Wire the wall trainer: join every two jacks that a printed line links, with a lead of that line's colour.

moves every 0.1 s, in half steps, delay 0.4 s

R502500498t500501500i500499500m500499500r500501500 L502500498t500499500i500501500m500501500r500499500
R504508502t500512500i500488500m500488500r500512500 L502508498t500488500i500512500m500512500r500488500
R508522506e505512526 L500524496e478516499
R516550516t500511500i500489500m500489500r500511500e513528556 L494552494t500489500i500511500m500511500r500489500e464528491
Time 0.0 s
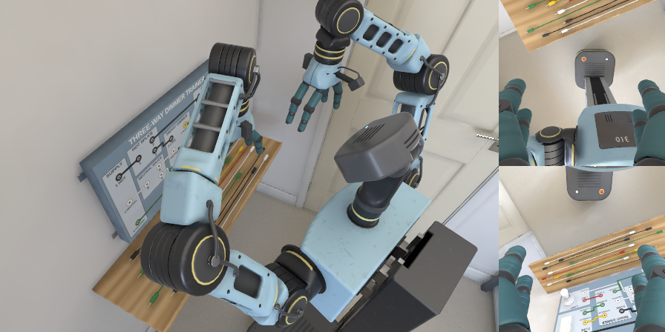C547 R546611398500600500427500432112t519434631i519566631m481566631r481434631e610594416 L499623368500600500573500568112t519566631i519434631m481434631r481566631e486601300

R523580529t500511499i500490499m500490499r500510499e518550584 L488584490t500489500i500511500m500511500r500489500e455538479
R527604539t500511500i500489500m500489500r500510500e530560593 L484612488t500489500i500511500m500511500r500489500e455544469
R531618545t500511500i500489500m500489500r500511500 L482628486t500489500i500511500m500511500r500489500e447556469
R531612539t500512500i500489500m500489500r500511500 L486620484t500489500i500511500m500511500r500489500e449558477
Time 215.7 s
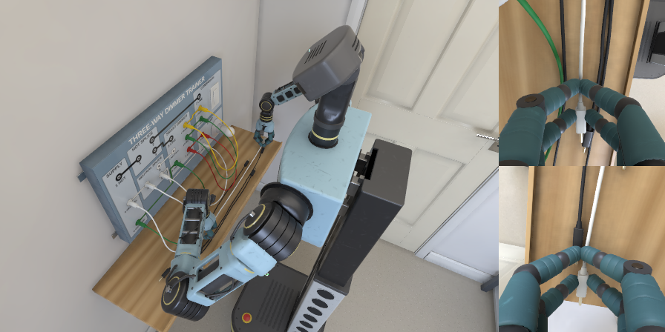C547 R530749518499600493403501523000t519493629i519506629m481513632r481489631e587646503 L473749395503600507592500461000t518503631i519493633m481487630r481510630e475686315

Rt500507497i500490495m500482492r500517492
R500494496500498502500t500509496i500486493m500479489r500520490 L504498496
R498486490500494502500 L512496492500506502500
R497468480500490502500m500479490 L522492487502514502500
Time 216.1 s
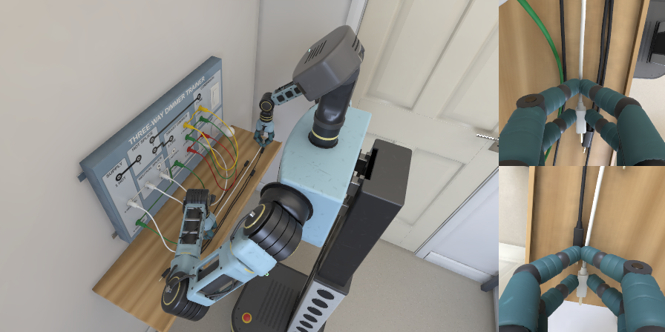C547 R530749518499600493403501523000t519494629i519505628m481512632r481490631e587646503 L473749395503600507592500461000t518503631i519493633m481487630r481510630e475686315

R493444464502482502500 L540486483502526502500
R487422448502474504500 L552478481504536502500
R484406436500466504500t500508497i500488494m500480491r500519491 L556466485504544504500
R484398430500462504500t500501500i500498499m500490496r500510496 L554454489504548504500
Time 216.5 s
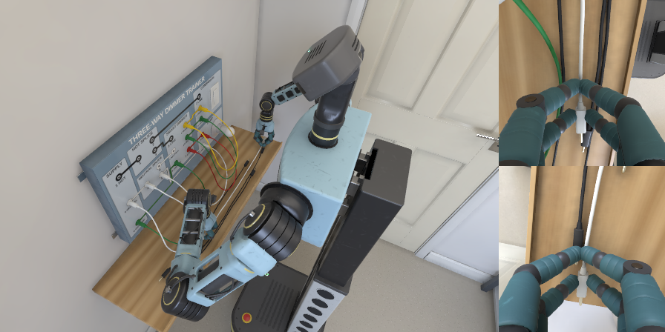C547 R530748517498600493402500521000t519494629i519505628m481512631r481490631e588645503 L475749394503600507591501459000t518503631i519493633m481487630r481510630e475686314

R482394426500460504500t500498501i500502501m500494498r500506498 L546444495504550504500
R480394421500460504500r500506498 L538436501502550504500t500486493i500522488m500517493r500483492
R476392417498460504500 L526428507502550504500t500493496i500512494m500507497r500492497
R472394413498460504500t500503498i500496498m500488495r500511495 L516422512504550502500t500496498i500507496m500503499r500496499
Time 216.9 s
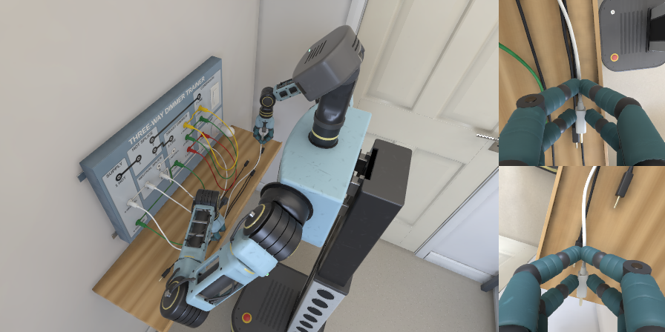C547 R528736510497600493400498507000t519494629i519505629m481512632r481490631e593642502 L482745392502600508581503442000t518503631i519493633m481487630r481510630e475685312

R470394411498458506500t500508496i500488494m500481491r500518491 L506416516504550502500t500496498r500496499
R468396409500458506500t500510495i500485492m500478489r500521489 L496412518504548502500t500496498
R466400407500458506500t500505498i500492496m500484493r500515493 L483408520504548504500i500507497
R462404405500458504500t500499501i500502501m500493498r500506498 L473408521504550504500t500497498
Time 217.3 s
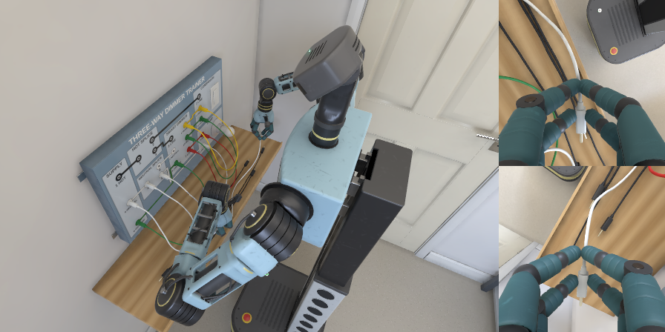C547 R524716495496600492402495481000t519492630i519507629m481513632r481489632e599638500 L488733393502600509558506419000t518503632i519492632m481487630r481511631e472682313

R461412401498458504500t500498501 L461408525504550504500
R459418397498456504500r500506498 L451410527502550504500i500506497
R459428393498456504500t500500499m500492497e409494522 L441414527502548504500e475470525
R459436389498456506500t500506497i500492496m500485493r500514494e398490517 L435418528504548504500t500497498e467446529
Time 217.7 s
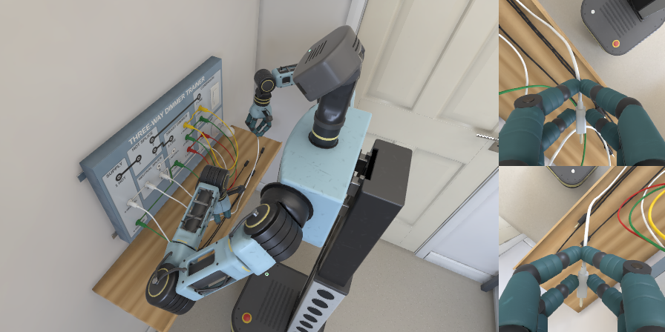C547 R519701482495600492408492461000t519493629i519505629m481512632r481490631e597638501 L487720396503599511537509407000t518504632i519492632m481486631r481511631e468679316

R461450385498456506500t500510495i500485492m500478489r500521489e388490509 L429424532504548504500
R463462383498456506500t500509496i500487493m500479490r500520490e382490501 L421434534504550504500
R467474381500456506500t500501500i500497499m500490496r500510496 L415444538504550504500i500505497
R473484381500458506500t500498501i500502501m500494498r500506498 L413456540504548504500
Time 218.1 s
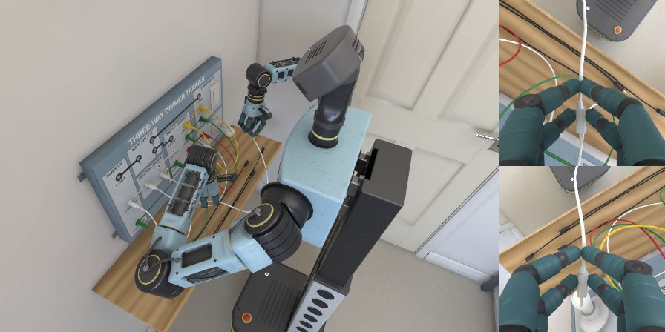C547 R512688466494599491421490440000t519492629i519507629m481513632r481489631e586638504 L479705401504599511508511401000t518504631i519492632m481486631r481511631e462672322

R481494387498460504500 L415472538504544504500t500497498
R488500402498466504500 L425486534504538504500t500498499i500505498
R496502426498474504500t500503499i500496498m500489496r500511496 L443496527504528504500t500498499
R501502450498482502500t500508496i500489494m500481491r500518491 L464500517504520504500
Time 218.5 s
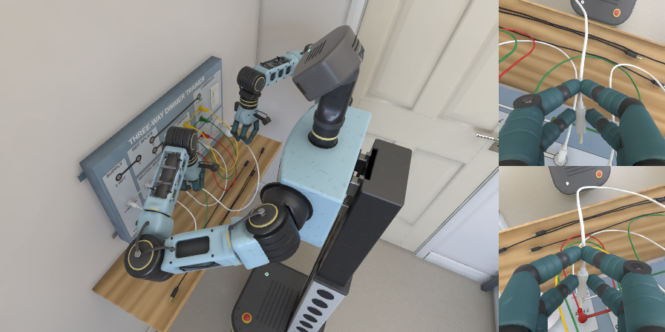C547 R505682445494599490441488420000t519493629i519506629m481513632r481489631e561636505 L463693408506599512476513404000t518504631i519492631m481486631r481511631e457662329

R503500472t500510495i500485492m500478489r500521489
Rt500505498i500492496m500484493r500515493
Rt500498501i500502501m500494498r500506498 Li500504498
L502500500
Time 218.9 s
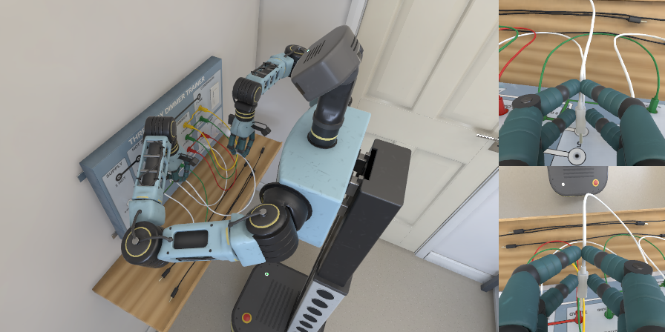C547 R503682432494599488454487412000t519493629i519506629m481513632r481489631e550636502 L453691413507599512460514409000t518504630i519492631m481486631r481511631e456659333

Lt500498499
Rt500502499i500496498m500488495r500511495
Rt500508496i500489494m500481491r500518491
R502500498t500510495i500485492m500478489r500521489
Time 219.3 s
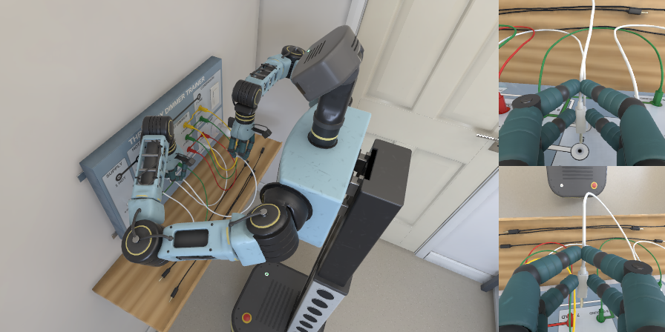C547 R503682430494599488457486411000t519492629i519507629m481513632r481489632e547636501 L452692414507599513457514411000t518504630i519492631m481486631r481511631e455658333

Rt500505498i500492496m500484493r500515493 L504498498
Rt500498501i500502501m500494498r500506498
R502500500
Rr500506498
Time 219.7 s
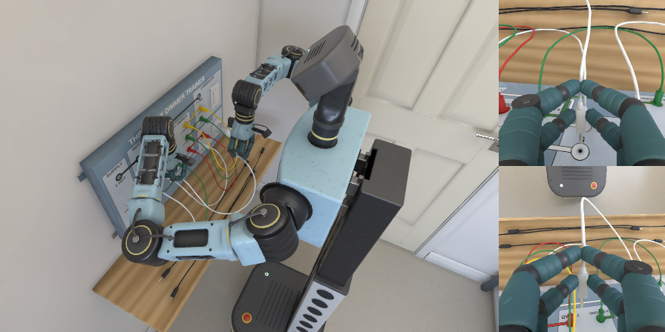C547 R503682430494599487457486411000t519494629i519505628m481512631r481489631e547636501 L452692414506599513457514411000t518505630i519492631m481486631r481511631e455658334

Rt500502499i500496498m500489495r500511495
R502500498t500508497i500489495m500481492r500518492
Rt500510496i500486493m500478490r500521490 Lt500499499
Rt500504498i500494497m500485494r500514494
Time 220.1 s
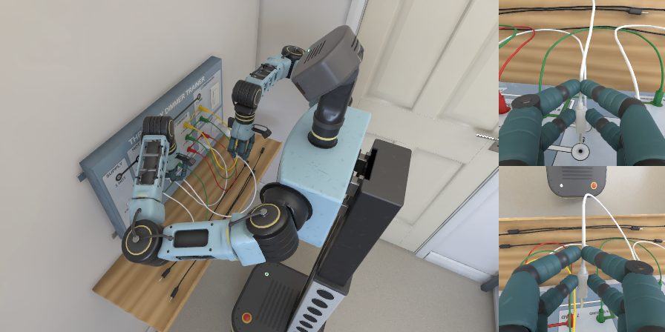C547 R503682430494599487457486411000t519492629i519507629m481513632r481489632e547636501 L452692414506599513457514411000t518505630i519492631m481486631r481511631e455658334

Rt500498501i500502501m500494498r500506498
Lt500498499
R502498506500502500500 L508498496500498500500
R504498518500508500500t500501499i500498499m500490496r500510496 L518498490498492500500
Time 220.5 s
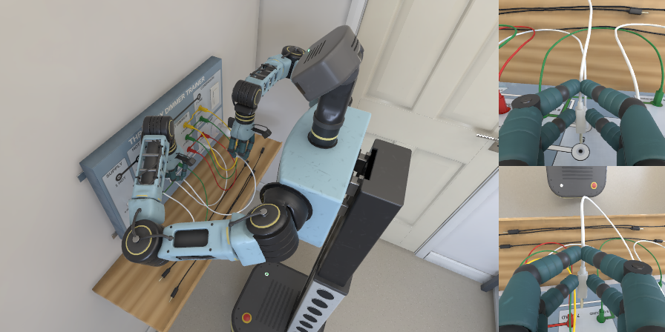C547 R503682430494599487457486411000t519494629i519505628m481512632r481489631e547636501 L452692414506599513457514411000t518505630i519492631m481486631r481511631e455658334

R505498540500518500500t500507497i500490495m500483492r500517492 L536498481498482500500
R508498566500528498500t500510495i500485492m500478489r500521489 L559500471498472500500
R514498590500538496500t500506497i500490495m500483492r500517492 L577508462496462500500e499498466
R519502605502544496500t500499500i500501500m500493497r500507497 L585518456496456498500e501500462
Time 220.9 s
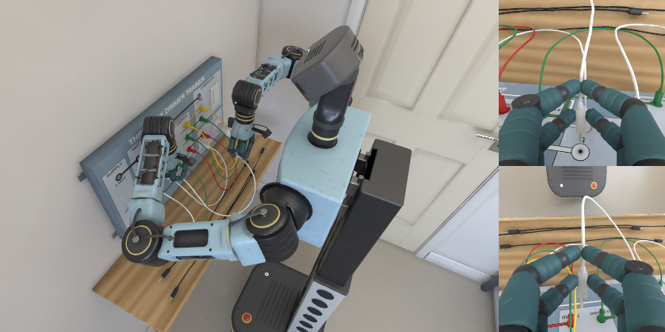C547 R503682431494599487456486411000t519492630i519507629m481513632r481489632e548636501 L453692413506599513458514410000t518505630i519492631m481486631r481511631e456659333

R527508609502546496500t500498501i500502501m500494498r500506498 L585530454494454498500e503506464
R531518609502546494500t500498501i500502501 L581542452494452496500
R537530603502548494500 L571552450494452496500
R542544597502548494500t500504498i500494497m500486494r500513494 L561562450496450496500
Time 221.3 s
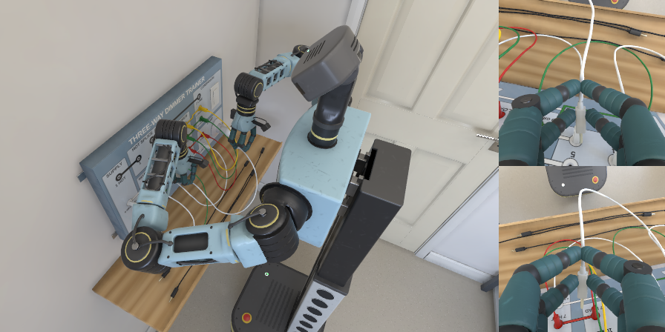C547 R504682442494599488442486419000t519494629i519505628m481512631r481489631e557636504 L461692409504599512472513405000t518505630i519492631m481486631r481511631e456660330

R544556589502548494500t500510495i500486493m500480490r500520490 L551570449496452498500
R544568581502548494500i500486493m500479490r500521490 L543576449496452498500
R542578571502546494500t500503499i500496498m500488495r500512495 L533580449494452498500
R538588563502546496500t500498501i500502501m500494498r500506498 L523584449494452498500
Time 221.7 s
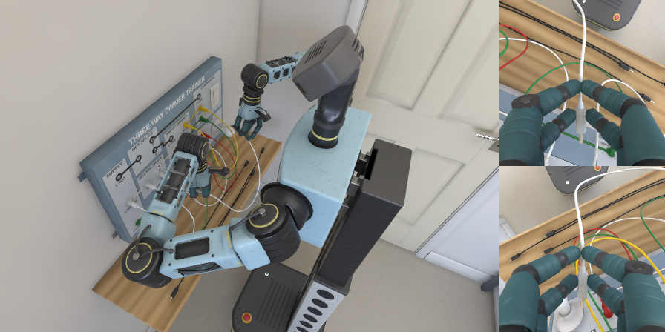C547 R510686462493599490420489441000t519492630i519507629m481512632r481489631e580637505 L475701400502599510503510401000t518505630i519492631m481486631r481511631e458664322

R533594555502546496500 L513586450494454498500
R525600549502546496500 L507586450496454498500
R517602544502546494500t500502499i500498499m500490496r500510496 L501584452496454498500
R509604542502544494500t500507497i500490495m500483492r500517492 L493584454496454498500
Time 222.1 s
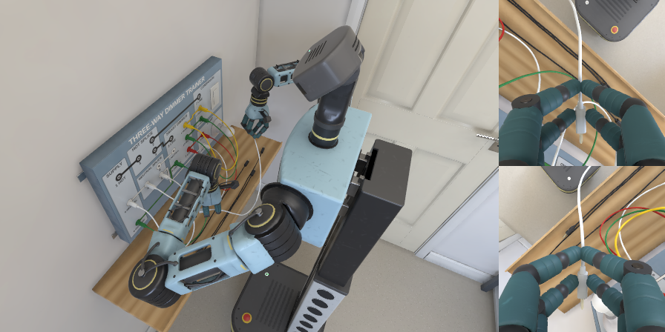C547 R516697474494599492408491461000t519493629i519505628m481512631r481489631e591638503 L481712393501600508528508404000t518505630i519492631m481486631r481511631e461668317

R499604542502544496500t500510496i500486493m500479490r500521490 L487582458496454498500
R491604542502546496500t500506497i500490495m500483492r500517492 L481578462496454500500
R481602546502546496500t500499501i500501501m500493498r500507498 L477570467496456500500
R473598549502546496500t500498501i500502501m500494498r500506498e438530512 L471562475496456500500
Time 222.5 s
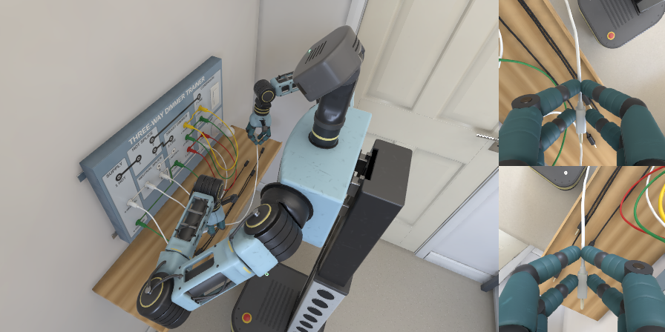C547 R520716483495600494401495490000t519493629i519506628m481512631r481489631e595640502 L482728385500600505555504417000t518505630i519492631m481486631r481511631e468674307

R463592555502544496500i500502501 L464554483496458500500
R454584561502544498500 L460544493496458500500
R454572559502540498500t500505498i500494497m500487494r500513494 L460532499496462500500
R461556551502532498500t500509495i500486493m500480490r500520490 L466520505498470500500
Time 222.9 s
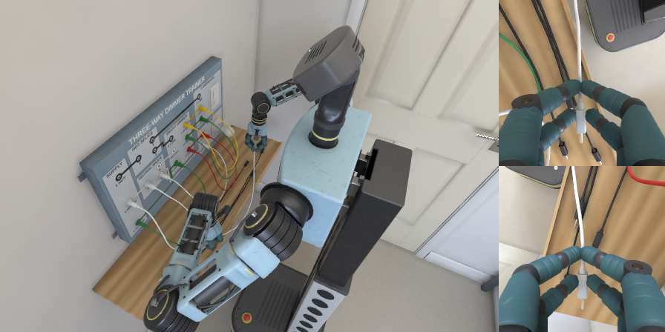C547 R518734491497600495401498516000t519492630i519506629m481513632r481489632e587645503 L478741379500600503575502434000t518505630i519492631m481486631r481511631e471676302

R471542535502522500500t500510495i500486492m500479489r500521489 L478510503500480500500
R484534518502512500500t500503499i500495498m500488495r500512495 L488504502
R492528506t500498501i500502501m500494498r500506498 L496500500500496500500
R498522500t500498501 L500500498500498500500
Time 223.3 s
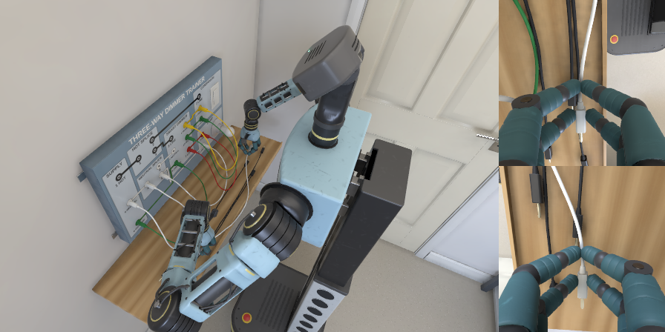C547 R512746500499600496407500537000t519493629i519506629m481512631r481489632e578649504 L472747378500600500587500450000t518505630i519492631m481486631r481511631e472677303

R500516498 Lt500495498i500507497m500507498r500493497
Rt500502499i500497499m500490496r500510496 Lt500490495i500515492m500514494r500486493
R500504498t500507497i500490495m500483493r500517492 Lt500486494i500520490m500519492r500481491
Rt500510495i500485492m500479490r500521489 Li500520490
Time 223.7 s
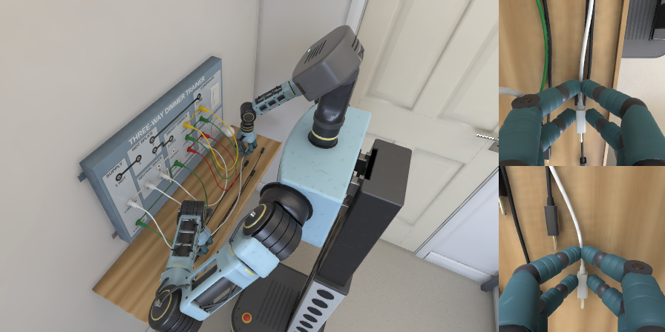C547 R509753504499600497410500543000t519492630i519507629m481513631r481489632e572653504 L470748379500600500590500456000t518505630i519492631m481486631r481511631e472678304

Rt500506497i500490495m500483492r500517492 Lt500487494i500521490m500518492r500482491
Rt500499500i500501500m500493497r500507497 Lt500487494
Rt500498501i500502501m500494498r500506498 Lt500486494i500522489
hold
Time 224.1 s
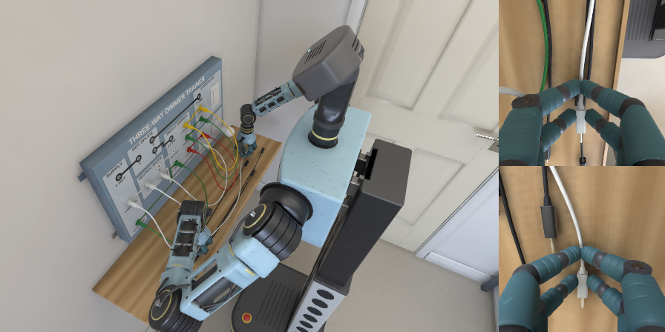C547 R509754504499600497410500543000t519494629i519505628m481512631r481489631e571654504 L470748379500600500590500457000t518503630i519493630m481487630r481510630e472678304

hold
Rt500505498i500493497m500486494r500514494 Lt500486493
Rt500510496i500486493m500479490r500521490 Li500523488
Rt500509496i500486493 Lt500485493
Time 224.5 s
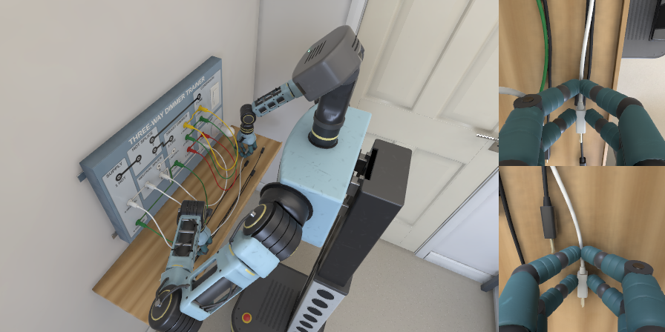C547 R509754504499600497410500543000t519492630i519507629m481513631r481488632e571654504 L470748379500600500590500457000t518503631i519492631m481487630r481510630e472678304

Rt500503498i500493496m500485493r500514493 Li500524488
Rt500493501i500505501m500497498r500502498
Rt500487502i500514503m500505500r500494500
Rt500488502i500514503m500507500r500493500
Rm500507500r500493500
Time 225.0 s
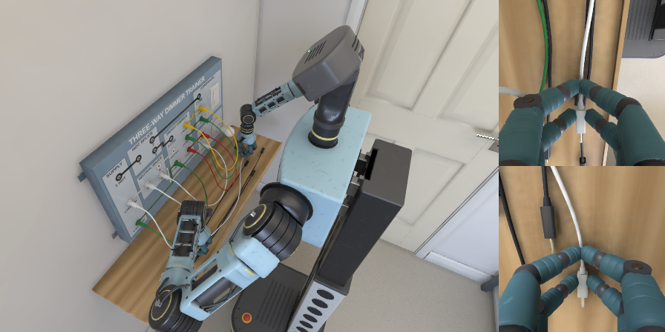C547 R509754504499600497410500543000t519494629i519505629m481512631r481489631e571654504 L470748379500600500590500457000t518502631i519492632m481487630r481510630e472678304

Rm500504500r500496500
Rt500499500m500501500r500499500
Rt500501500i500501500
R502502498i500499500m500499500
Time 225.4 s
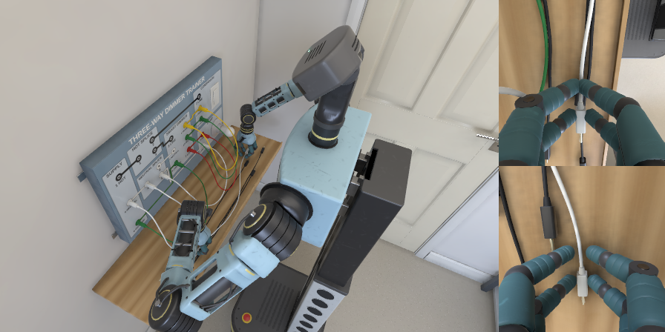C547 R509754504499600497410500543018t519482631i519516631m481516631r481484631e571654504 L470748379500600500590500457000t518502632i519492632m481487630r481510630e472678304

R502504498i500499500
R502506498t500501500
R500506498
hold
hold
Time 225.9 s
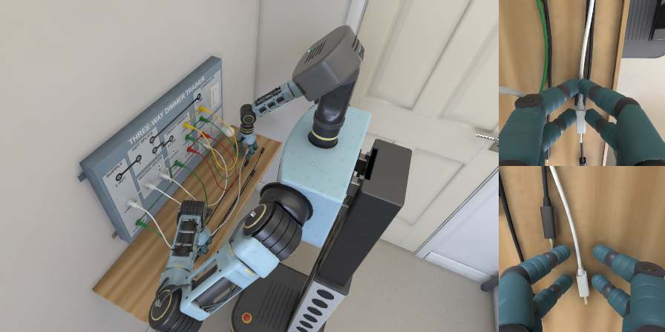C547 R509754504499600497410500543021t519481631i519519631m481518631r481482631e571654504 L470748379500600500590500457000t518502632i519492632m481487630r481510630e472678304

hold
Rt500505500i500494500m500495500r500505500
hold
R502502498t500505500i500494500m500495500
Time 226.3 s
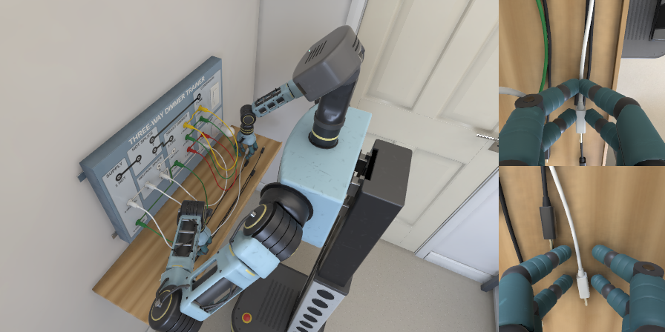C547 R509755504499600497410500543020t519482631i519518631m481518631r481482631e571654503 L470748379500600500590500457000t518502632i519492632m481487630r481510630e472678304

Rt500505500i500494500m500495500r500506500
Rt500505500i500494500m500495500
Rt500505500i500494500m500495500r500505500
Rt500505500i500494500m500499500r500503500
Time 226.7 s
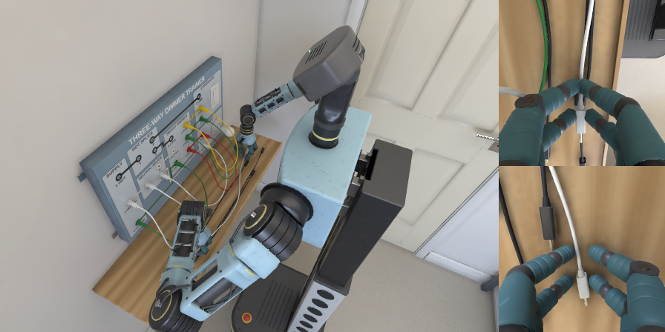C547 R509755504499600497410500543010t519487631i519513631m481514631r481484631e571654503 L470748379500600500590500457000t518502632i519492632m481487630r481510630e472678304

Rt500505500i500494500r500501500
Rt500506499i500494499m500500499r500501499
Rt500507499i500494499
Rt500503499i500495498m500497499r500503499
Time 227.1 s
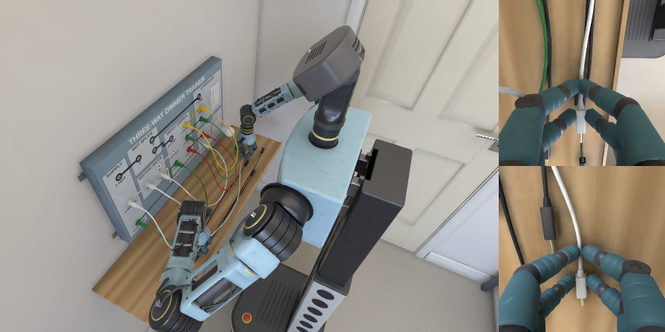C547 R509755504499600497410500543000t519492631i519507632m481512632r481486632e571654503 L470748379500600500590500457000t518502632i519492632m481487630r481510630e472678304

Rt500508496i500488494m500490496r500511496
Rt500513493i500481490m500482493r500518493
Rt500515492i500477487m500479490r500521490
hold
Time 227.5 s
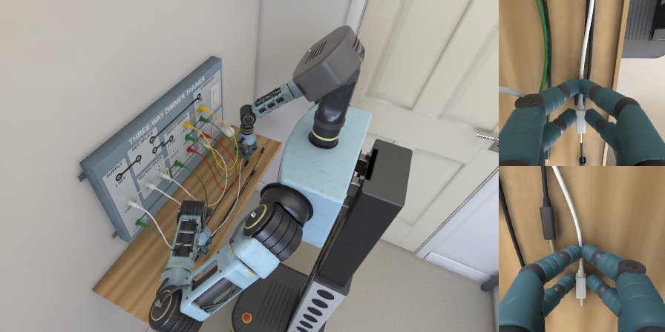C547 R509755504499600497410500543000t519493633i519506633m481512631r481486631e571654503 L470748379500600500590500457000t518502632i519492632m481487630r481510630e472678304

hold
R502498498
R502490498
R502480498
R502468500
R500468498
hold
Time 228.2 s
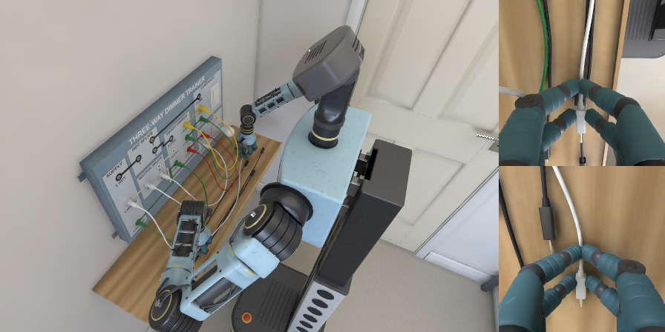C547 R509755504498600497410500543000t519494631i519505632m481510631r481488631e571654503 L470748379500600500590500457000t518502632i519492632m481487630r481510630e472678304

R500490498
R502496498
hold
R502498498
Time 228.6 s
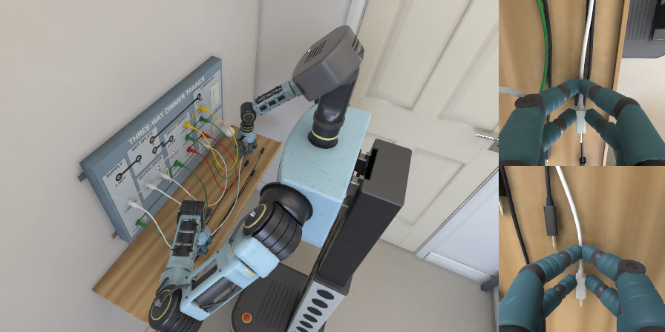C547 R509750504498600497410500543000t519494631i519505632m481510631r481488631e573652504 L470748379500600500590500457000t518502632i519492632m481487630r481510630e472678304

hold
R502496498 L502498498
R508488494500496500500 L508496496500506500500
R518474490500488502500 L518492492502512500500
R532448481500476502500 L530484491502522502500
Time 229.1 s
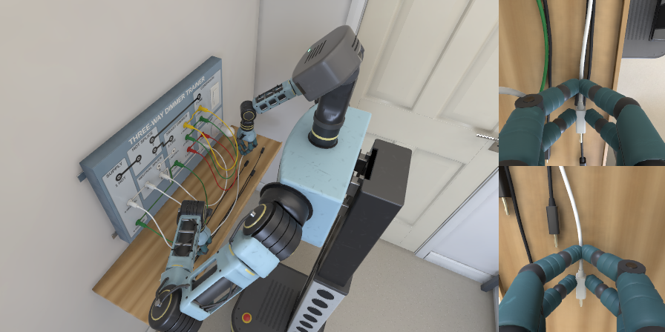C547 R509750504499600497410500543000t519494631i519505632m481510631r481488631e573652504 L470748379500600500590500457000t518502632i519492632m481487630r481510630e472678304

R545422469500466504500 L542472491504532502500
R549402459500458504500 L544456497504542502500
R545390453500454504500 L542444505504546500500t500486492i500523487
R533384449498452504500 L534434517504548500500t500492496i500514493m500509496r500491496
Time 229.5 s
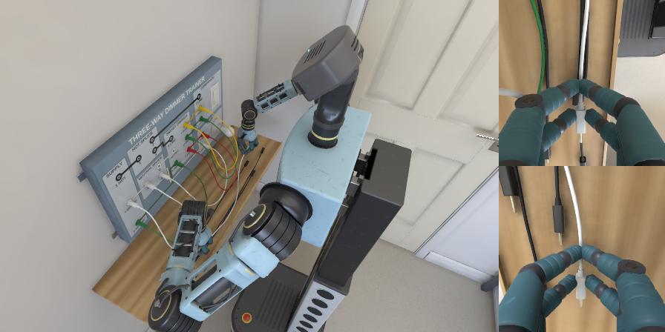C547 R510747503498600497408500540000t519494631i519505632m481510631r481488631e575651504 L471747379500600500588500453000t518502632i519492632m481487630r481510630e472678303

R523384445498452504500 L527426527504548500500t500497498i500508497m500503499r500497499
R512384440498452504500 L521420535504548502500i500507497
R504386436498452504500 L517416540504548502500t500497498
R494388434500450504500 L511414542504548502500
